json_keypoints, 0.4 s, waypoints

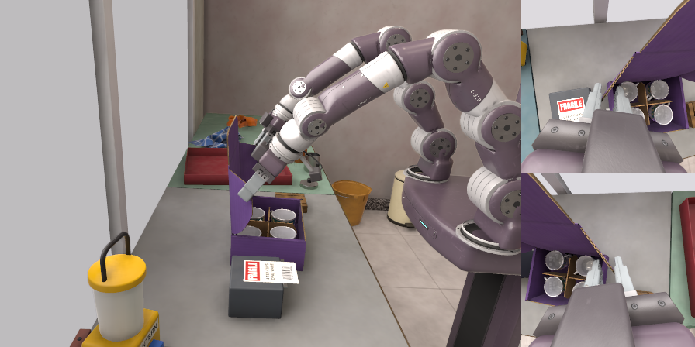R 588 -149 214, 54 17 -82, 27 -96 -2, 24. L 591 148 217, 54 -16 -83, -27 -96 2, 24. Base. Camera 556 949 566, 1 -93 -36, -100 -4 6
{"right": {"points": [523.2, -169.1, 313.1, 582.2, -127.7, 214.7, 594.3, -170.2, 214.0]}, "left": {"points": [526.7, 168.0, 316.0, 585.3, 126.9, 217.2, 597.3, 169.6, 216.4]}, "base": [0.0, 0.0, 0.000]}

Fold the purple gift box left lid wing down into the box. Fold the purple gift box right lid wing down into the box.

{"right": {"points": [506.3, -123.6, 317.9, 573.8, -104.5, 219.1, 574.7, -138.0, 218.9]}, "left": {"points": [511.2, 123.0, 321.6, 578.2, 104.0, 222.4, 579.2, 137.6, 222.4]}}
